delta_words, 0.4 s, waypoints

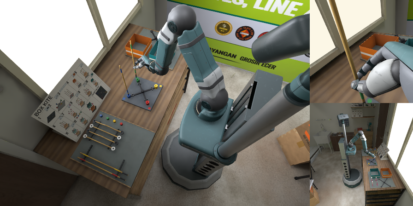R -152 878 742, -79 62 3, 7 4 100, 0, tips 15 39 124, 17 57 125, 6 40 64. Base. Camera 1076, -3 88 48, 100 3 0

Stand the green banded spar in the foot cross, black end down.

R right 3 down 25 away 12 tipaway 2 cw 1 tipleft 1 open 1t500506498i501494498m500500500
